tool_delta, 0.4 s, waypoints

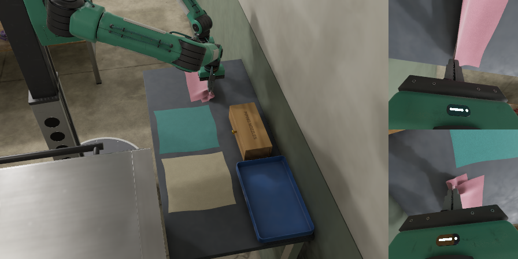R 70 1211 1309, 0 100 1, -98 0 -17, 2. L 33 1210 1510, 0 100 1, -99 1 -17, 2. Base. Camera 2126, 0 75 66, 100 0 0

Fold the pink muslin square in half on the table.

R501469524500500501498 L500469523501500501498 B500500500
